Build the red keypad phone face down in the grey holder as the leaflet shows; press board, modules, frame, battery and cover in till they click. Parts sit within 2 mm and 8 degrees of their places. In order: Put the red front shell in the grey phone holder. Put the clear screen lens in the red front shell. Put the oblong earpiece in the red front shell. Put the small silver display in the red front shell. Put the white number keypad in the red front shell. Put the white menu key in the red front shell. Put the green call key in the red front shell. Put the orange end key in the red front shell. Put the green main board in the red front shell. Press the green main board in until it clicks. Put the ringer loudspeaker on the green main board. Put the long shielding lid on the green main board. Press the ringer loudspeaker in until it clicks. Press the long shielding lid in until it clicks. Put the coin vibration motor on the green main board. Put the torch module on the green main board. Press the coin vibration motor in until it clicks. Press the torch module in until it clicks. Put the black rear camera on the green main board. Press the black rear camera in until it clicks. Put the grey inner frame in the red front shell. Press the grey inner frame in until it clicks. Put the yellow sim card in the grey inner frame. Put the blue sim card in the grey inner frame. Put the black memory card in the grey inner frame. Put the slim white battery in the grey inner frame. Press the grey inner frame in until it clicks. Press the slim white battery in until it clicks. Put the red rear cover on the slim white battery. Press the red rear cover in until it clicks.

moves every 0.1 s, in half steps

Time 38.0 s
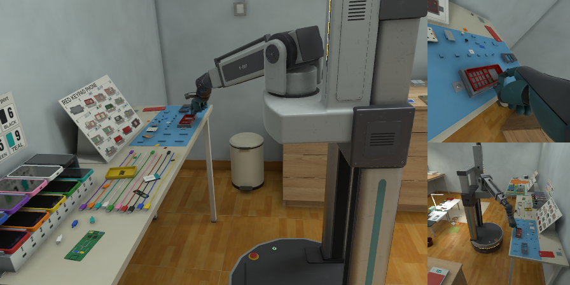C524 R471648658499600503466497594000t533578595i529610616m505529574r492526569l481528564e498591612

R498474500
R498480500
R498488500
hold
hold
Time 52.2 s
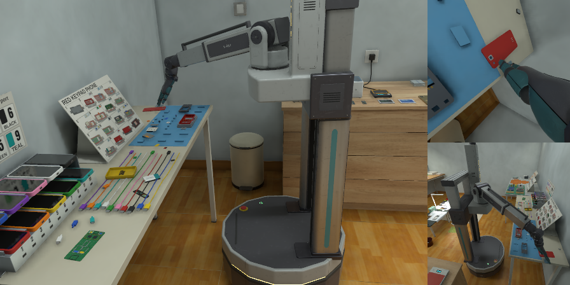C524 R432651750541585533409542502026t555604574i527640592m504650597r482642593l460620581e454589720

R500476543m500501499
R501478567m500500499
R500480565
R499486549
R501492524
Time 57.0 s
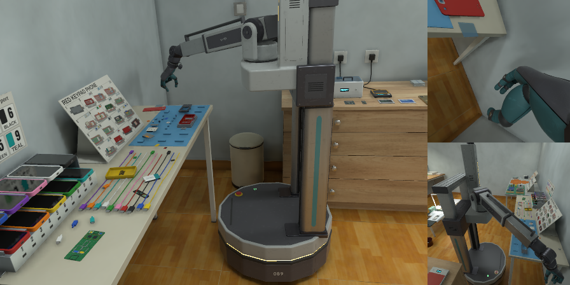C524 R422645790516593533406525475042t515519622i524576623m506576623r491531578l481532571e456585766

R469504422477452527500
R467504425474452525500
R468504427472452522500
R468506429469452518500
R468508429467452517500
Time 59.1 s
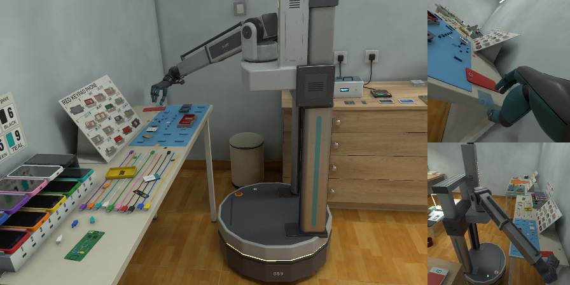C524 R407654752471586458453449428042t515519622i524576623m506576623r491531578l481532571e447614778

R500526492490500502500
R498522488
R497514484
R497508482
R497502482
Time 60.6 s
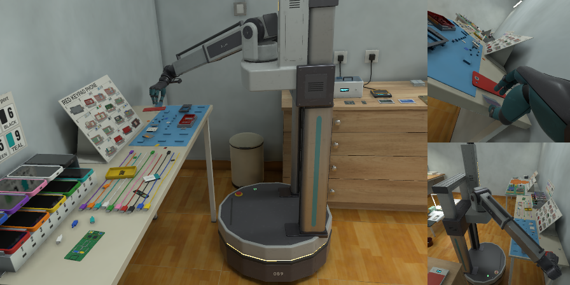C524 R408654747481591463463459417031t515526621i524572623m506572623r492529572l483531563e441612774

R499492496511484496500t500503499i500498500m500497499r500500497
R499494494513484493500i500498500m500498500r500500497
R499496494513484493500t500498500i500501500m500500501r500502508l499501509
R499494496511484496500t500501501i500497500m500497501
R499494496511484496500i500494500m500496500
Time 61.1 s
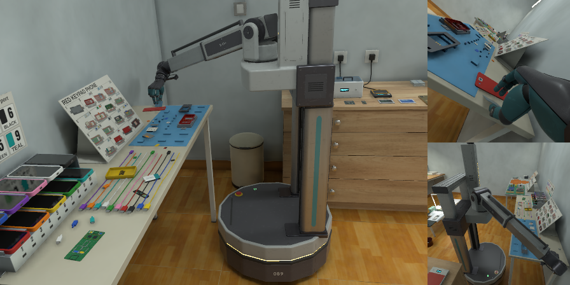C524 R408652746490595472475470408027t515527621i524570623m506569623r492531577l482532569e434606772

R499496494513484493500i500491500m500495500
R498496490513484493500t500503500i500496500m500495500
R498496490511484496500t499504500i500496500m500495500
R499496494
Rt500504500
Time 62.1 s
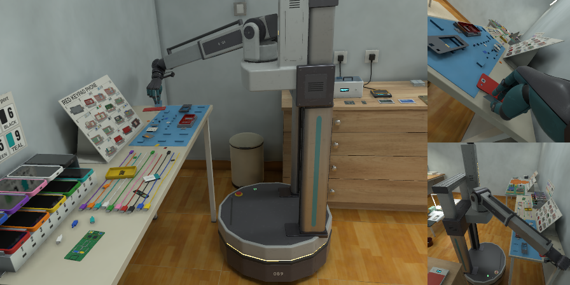C524 R408652745497598479485479403008t515535622i524558622m506558623r492531578l482533570e429601767

Rt500505500i500499500m500495500
Rt500505500i500498499
Rt500505500i500496499m500495500
Rt500505500
Rt500500499i500503501m500499500
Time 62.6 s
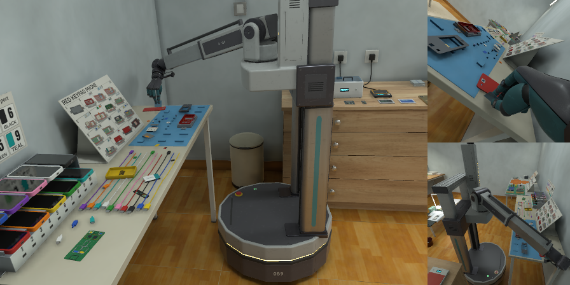C524 R408651745497598479485479403000t515540623i524555621m506553623r492531578l482533570e429601767

Rt500504498i500501500m500499499l501500500
Rt501507497i499499500m500497498r500499496l501499497
Rl501499496
Rr500499496l501499496
Rt500505498r500499496l501499496
Rr500499496l501499496
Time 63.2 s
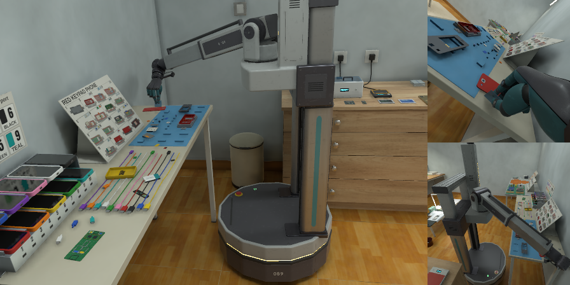C524 R408652745497598479485479403000t515542622i523556621m506553623r492530573l483531565e429601767

Rr500499496
Rr500499496l501500498
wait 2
R499490494
R498478490r500500498
R497472482
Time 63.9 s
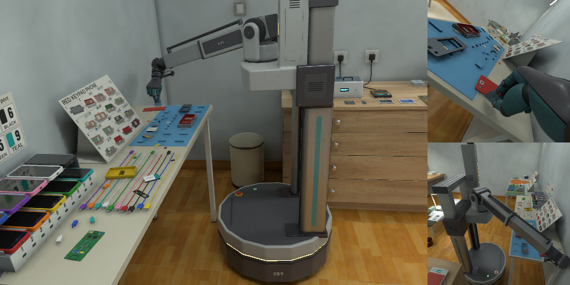C524 R408649744497598479485479403000t515542622i523556621m506553623r492529569l483531561e429599766

R496472478
R495482487
hold
hold
hold
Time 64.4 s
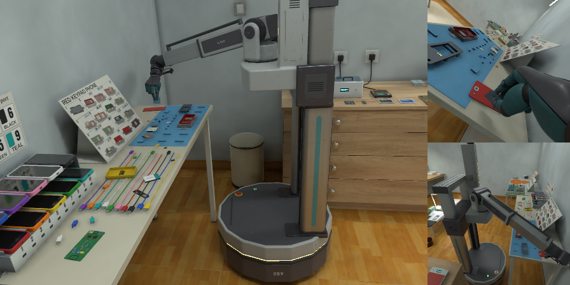C524 R408645741497598479485479403000t515542622i523556621m506553623r492529569l483531561e428596764

R500488498
R500478498
R500484500
hold
hold
hold
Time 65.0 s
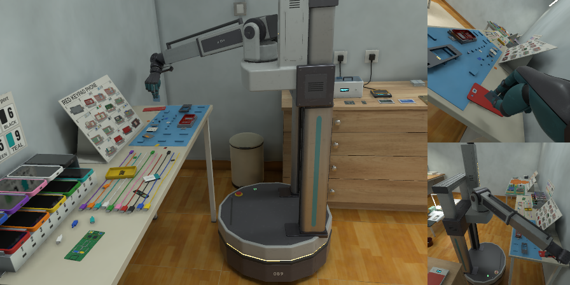C524 R408642741497598479485479403000t515542622i523556621m506553623r492529569l483531561e429593764

B497500500
B487501500
B473503500
B460504500
B451505499
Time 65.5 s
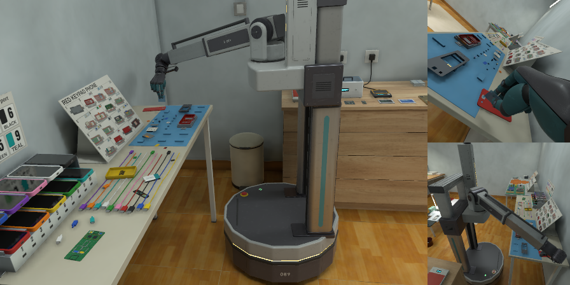C524 R418643739497598479485479403000t515542622i523556621m506553623r492529569l483531561e440593762

B444506499
B441507499
B443507500
Rt499504499r499500498 B448506500
B455505499
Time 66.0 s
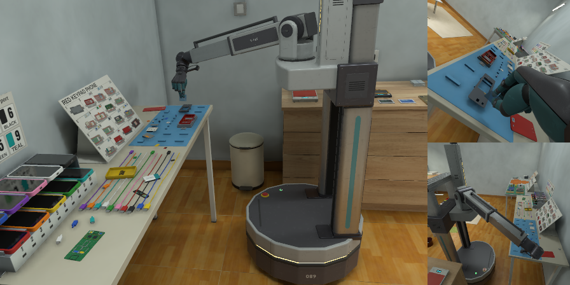C524 R449642734496598479485479403000t515542622i523556621m506553623r492529569l483531561e470593757

B468503499
B482502500
hold
hold
hold
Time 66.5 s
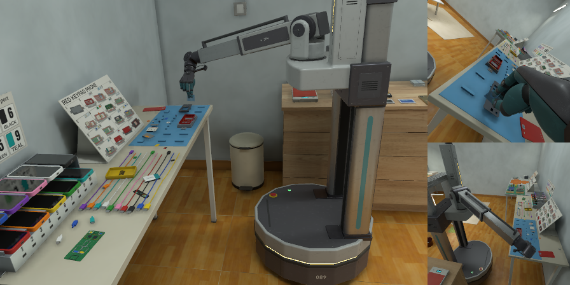C524 R458643732497598479485479403000t515541622i523556621m506553623r492529569l483531561e478593755

hold
Rt500505498m500496499
hold
hold
R499500486504520499500
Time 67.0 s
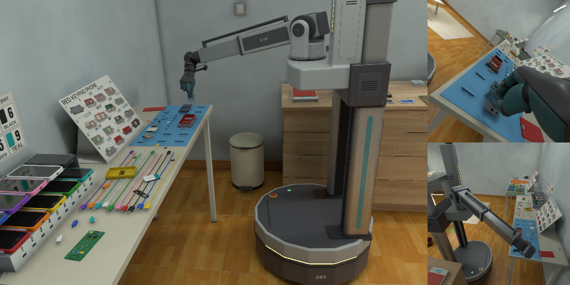C524 R458642733496598479485479403000t515541622i523556621m507552623r492529569l483531561e479593755

R501500471508542499500
R501498461510556498500
R500498457509562496500
R500498455509566496500
R500500455511568496500
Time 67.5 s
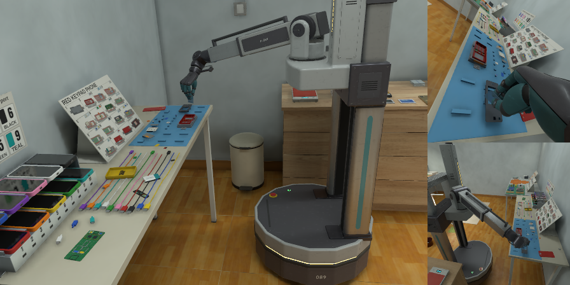C524 R458642723493599491439488422000t515541622i523556621m507552623r492529569l483531561e495590737

R500498455511566494500
R498498456509566492500
R496498456507568493500
R498500456507568493500
R498500456505568493500
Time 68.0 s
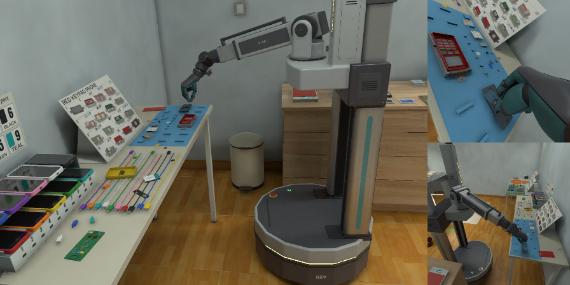C524 R458642711499600501404499473000t515541622i523556621m507552623r492529569l483531561e505586710

R497498454502568498500
R498498456503568504500
R498500458503566507500
R500500457507562513500
R500500455507560515500
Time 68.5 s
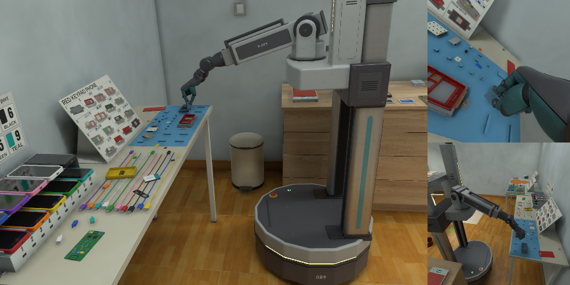C524 R458643700497600504406496535000t515541622i523556621m507552623r492529569l483531561e509586684

R498498458509558517500
R496500460513558516500
R498502458515558515500
R496500456517562515500
R496500458519564513500
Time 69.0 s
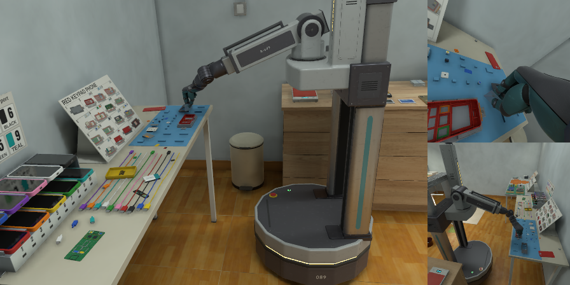C524 R458642689489597519441478578000t515541622i523556621m507552623r492529569l483531561e506591659

R494500458520564508500
R494500456522564506500
R494500456521562504500
R493506465518552501500
R496512476512536500500
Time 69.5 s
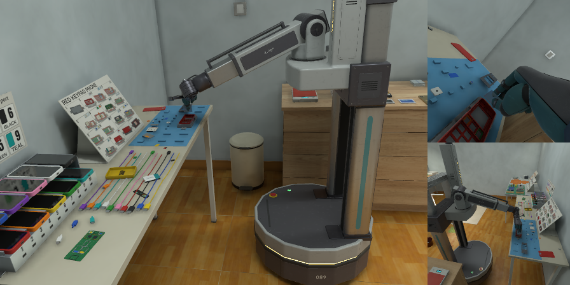C524 R458642678500591541492459591000t515541622i523556621m507552623r492529569l483531561e486599637

R498512488506520499500
R497506496
R498502500500502498500
hold
hold
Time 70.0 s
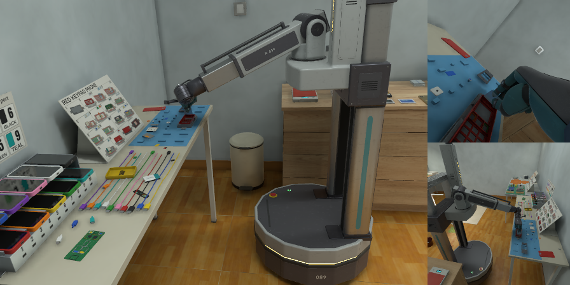C524 R458644676504590543500457590000t515541622i523556621m507552623r492529569l483531561e482601634

Rt501505498i500499500m499497498
R498500502
R499500504
hold
hold
R500502502
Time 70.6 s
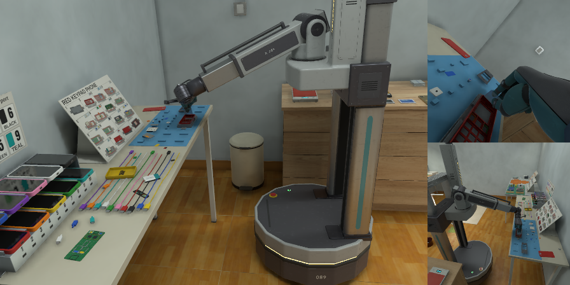C524 R458644677504590543500457590000t515541622i523556621m506552623r492529569l483531561e482601634

R502512500502498498500
R504524497504496497500
R502522498
R500516500500498498500
R501508506
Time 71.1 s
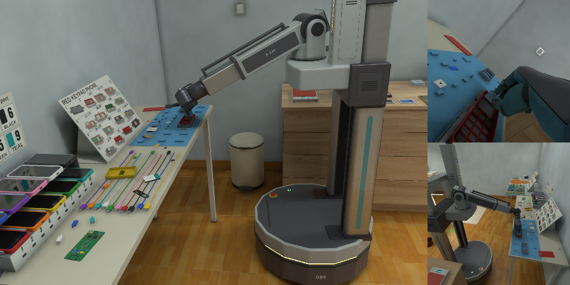C524 R458648676505589545498455589000t515541622i523556621m506552623r492529569l483531561e483606633

R501504508
R499502506
R499504504
hold
Rt500504499m500498499
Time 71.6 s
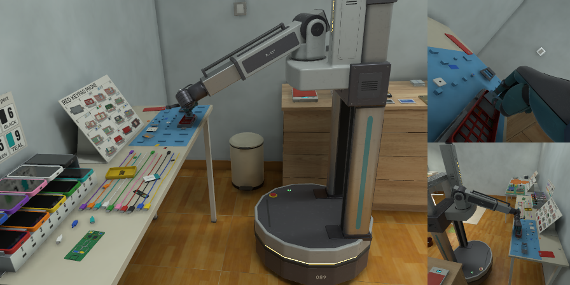C524 R459649677505589544497456590000t515541622i523556621m506552623r492529569l483531561e483606634

Rt500501500i500499500m500499500r500500499
Rt500499500i500501500m500501500r500501500l501500500
Rr499500500l499500500
Rt500499500m500501500r500500499l499500500
Rt500499500i500502501m500501500r500500499l501500500
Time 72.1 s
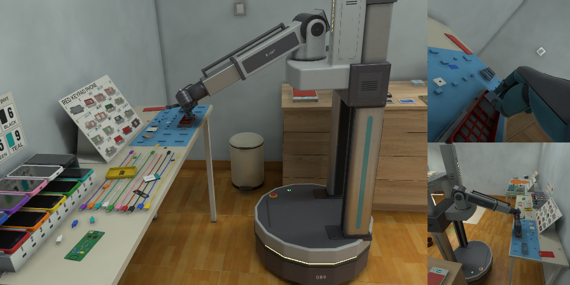C524 R459649677505589544497456590001t515540622i523557622m506554623r492529569l482531561e483606634

Rt500497500i500503501m500503500l501500500
Rt500495500i500505501m500507500r500500503l501501502
Rt500495500i500503501r500500505l500500502
Ri500501500r499501507l500500506
Rr499502506l500501507
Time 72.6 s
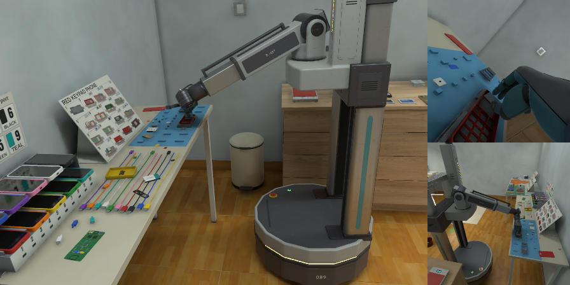C524 R459649677505589544497456590011t515535622i523561623m506561623r491530574l482531565e483606634

Rl500502507
Rr500501502l500502504
hold
Rl500500502
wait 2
R498502498m500501500
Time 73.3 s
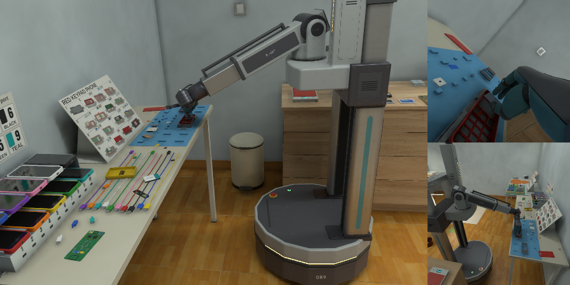C524 R459649677505589544497456590012t515534622i523561622m506561623r491531578l482532570e483606634

R497504496t500499500i500501500
R499504494
R499504494
R497504494
R497504494t500499500i500501501m500501500
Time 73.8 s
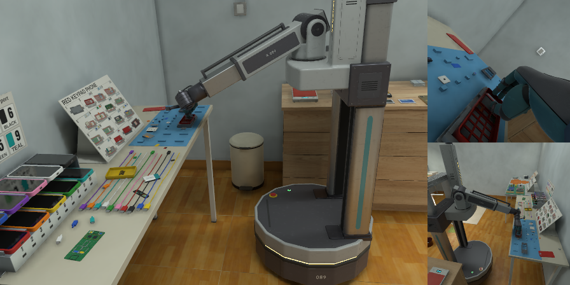C524 R458650675505589545497456590013t515533622i523562622m506562623r491531578l482532570e482607633

R497502496
R497500496
R497500494
R497500494t500499500m500501500
R499500496
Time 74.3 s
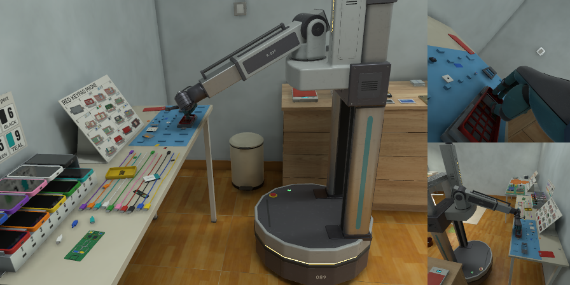C524 R458650674505589545497456590015t515533622i524563623m506563623r491531578l482532570e482607631

R499500496i500501500
R497500496
R497500494t500498500
R497500494
R497500496
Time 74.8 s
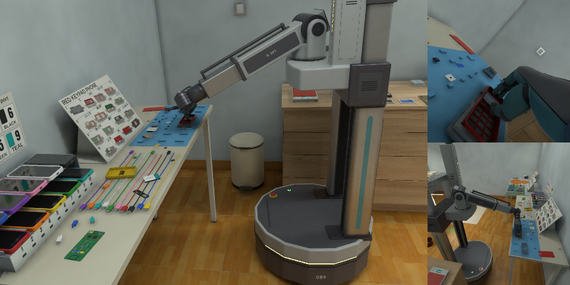C524 R457650672505589544497456590017t515531622i524563623m506563623r491531578l482532570e482607630

R499500496
R499500494
R497500494
R497498494498500500500t500502500i500498500m500498500
R502488498494502501500t501503499i500497499
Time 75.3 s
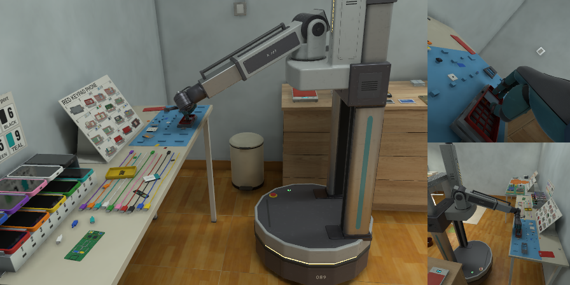C524 R457650670505590543498457590016t515532622i524563623m506563623r491531578l482532570e481607629

R506478501488506502500t501506498i500496499m500497499r500499496l501500498
R512484508478510502500t501500500i500501500m501500500r500500499l500500501
R515496515470512504500t500503499i500499500m500498499r500500499l501500500
R518502517469514506500t500503499r500499496l501500497
R517502515469514506500t500504499l502499496
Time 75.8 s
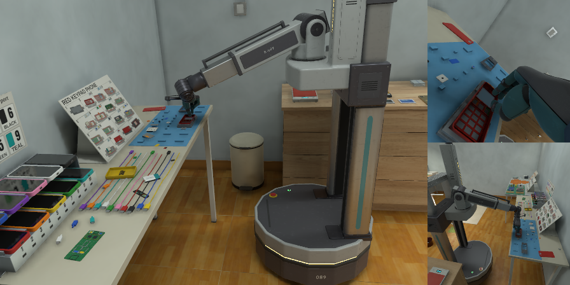C524 R461648672504598521509479597008t515537620i523560622m506560622r491531576l482532568e483597636

R517502515471512508500
R517502515473512507500m500499500r500499496l501499496
R515502513479510506500t499496502i500502500m500501501r500501504l499502505
R508502511484508503500t500499501i500501500m500501500r500501504l499502505
R503500506492504501500t499496502m500502501r500501503l500501502
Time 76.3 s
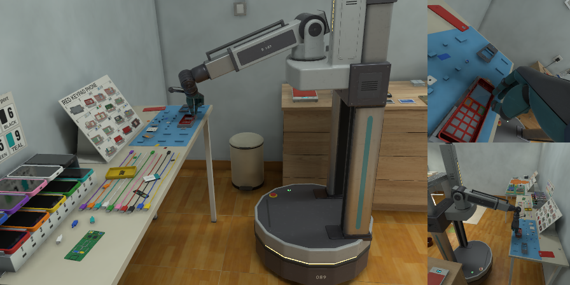C524 R465648674500600500519500598009t515536621i523561622m506560622r492531577l482532569e487591647

Rt500498501r500501501l500501502
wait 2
Rt500498500i500502500m500499500
Rt500489502i500513502m499493496
Rt500477503i498527501m499484486
Rt500467502i495531499m500479472
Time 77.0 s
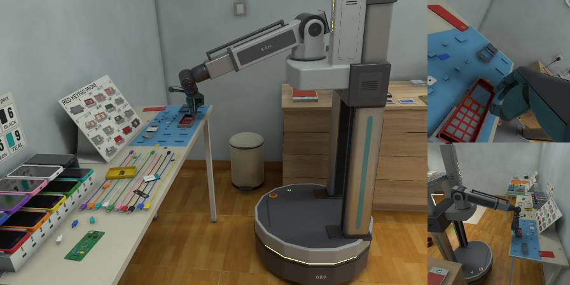C524 R465648674500600500519500598024t515525624i523573624m505554619r492532578l482533570e487590648

Rt500467498i493529495m501483471
Ri495518496m501490480
Rt500489498i496510497
Rt500494498m500499495
Rt500497499i499502499
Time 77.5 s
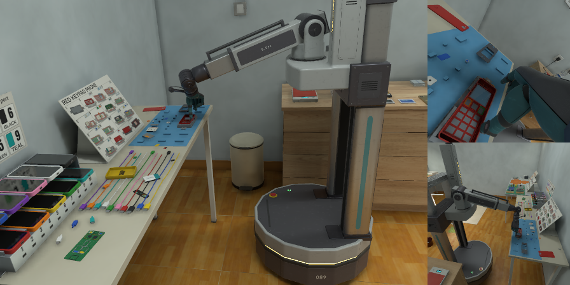C524 R465648674500600500519500598063t515492623i516602619m506536589r492532578l482533570e487590648

R498498488500498500500t500502499i500496501
R495492464500494500500t500507500i500493502m500500499
R492490436500490500500t500510500i500490502
R490494414500486500500t500511500i500493502
R489498402498484498500t500510496i500493500
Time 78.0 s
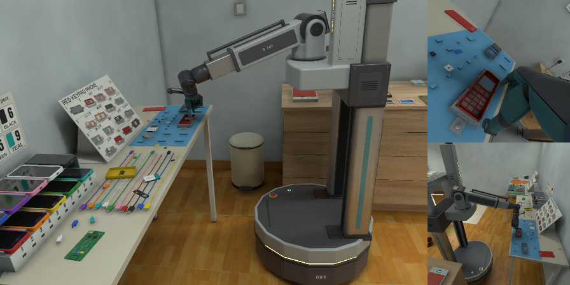C524 R464646661500600501512499599050t515500622i516594621m506537587r492532578l482533570e488589637

R489500398498484498500t500511489i500492493
R487502399498486500500t500510487i500490488
R487502399498486500500t501509489i501490485
R489500400498484500500t501509492i501490489
R489500400498484500500t501510495i501490495
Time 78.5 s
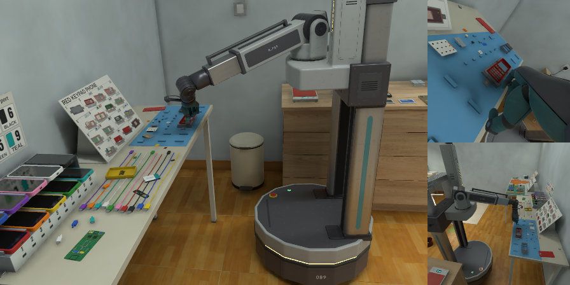C524 R461647633500600501497499600027t516516607i516579607m506537587r492532578l482533570e488589613

R487500399498484498500t501510496i501490498
R487500399498484498500t501511498i501490499
R487498401498484500500t501511499i502490499
R488498403498484500500t500502500i500499499
R487500401498484500500t500499499i500498499m500499497r500499497l501499498
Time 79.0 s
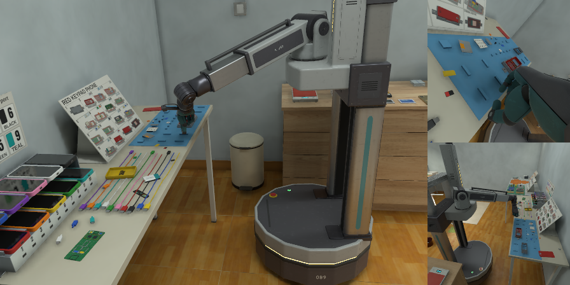C524 R458646604500600501482499598005t517531604i518566605m506536587r492532578l482533570e487590590

R487502401498484500500t500495500i500498500m500500501r500499500l500500501
R487500401498484500500t500501500i500496500m500500501
R487498401498484498500t500503501i500496500r500500501
R489500400498484498500t500504500
R490502404498486500500t500504500
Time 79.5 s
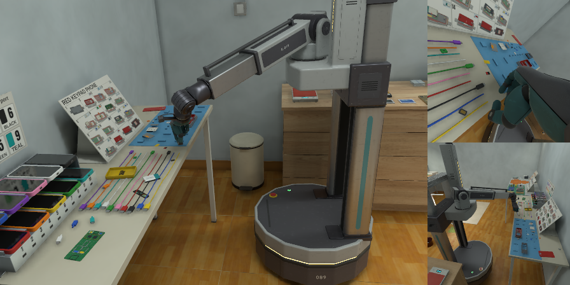C524 R455646576501600501467500594004t517530604i518562605m506536587r492531578l481532570e486590566

R490512427498490500500t500500499l501500500
R495528462498494500500t500502499i500496499m500499497r500499497l501499498
R499530492t500501500i500499500m500501500r499500500l501500501
R498514500t500501500i500499499m500501500l500500501
R498502502t500501501i500502501r500501501
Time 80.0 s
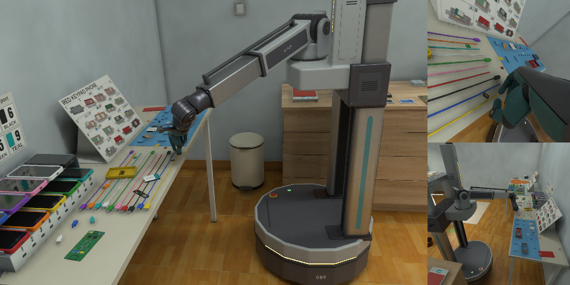C524 R454652565500600500462500593000t517533604i519560604m506536586r491531578l482532570e486595557

Rm500500501
hold
R494510501
R486524501
R482532501
R484532503
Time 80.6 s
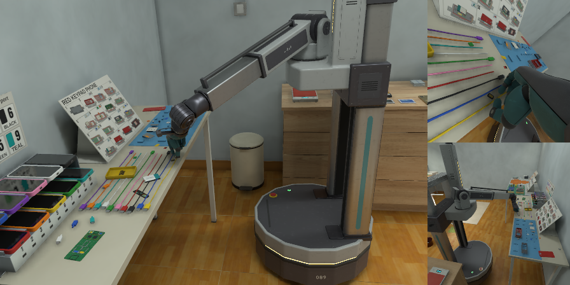C524 R452656565500600500462500593000t517534604i519562605m506536587r492532578l482532570e484599557

R488526502
R494520501
R498514502
hold
hold
